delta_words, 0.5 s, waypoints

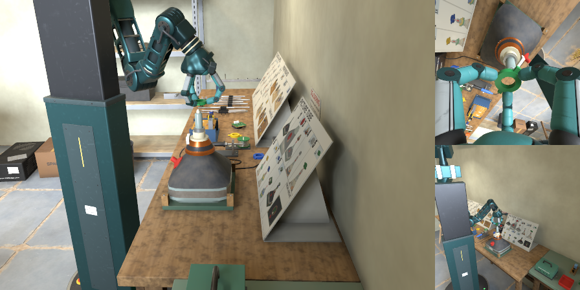R -59 292 1098, 0 100 0, -100 0 6, 37, tips 0 -26 136, 24 14 136, -24 14 136. Base. Camera 1332, -1 36 93, 100 3 0

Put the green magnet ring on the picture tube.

R left 4 down 22 near 3 tipaway 0 close 15t500504499i492499497m508499497 B500500500
